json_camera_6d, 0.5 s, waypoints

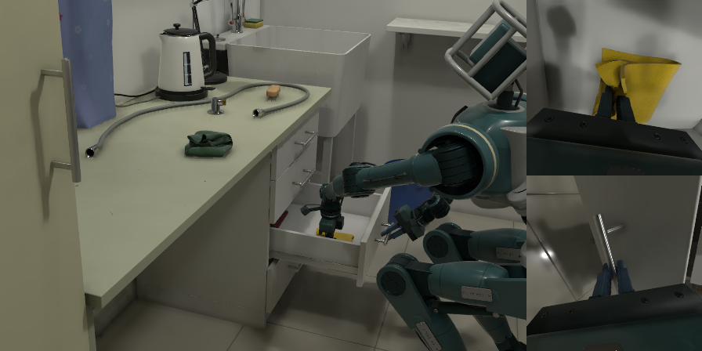R 425 208 2141, -72 50 48, -60 -79 -8, 12. L 225 231 2117, 3 84 53, 34 -51 79, 9. Base. Camera 1299, 3 -93 -37
{"right": {"position": [0.425, 0.208, 2.141], "rotation": [-0.340, 0.345, -0.875, -0.605, -0.793, -0.078], "gripper": 0.012}, "left": {"position": [0.225, 0.231, 2.117], "rotation": [-0.940, -0.162, 0.301, 0.341, -0.510, 0.790], "gripper": 0.009}, "base": [0.000, 0.000, 0.000]}

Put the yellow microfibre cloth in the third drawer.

{"right": {"position": [0.426, 0.210, 2.142], "rotation": [-0.337, 0.345, -0.876, -0.609, -0.790, -0.077], "gripper": 0.000}, "left": {"position": [0.221, 0.235, 2.106], "rotation": [-0.940, -0.160, 0.301, 0.340, -0.506, 0.792], "gripper": 0.042}, "base": [0.000, 0.000, 0.000]}
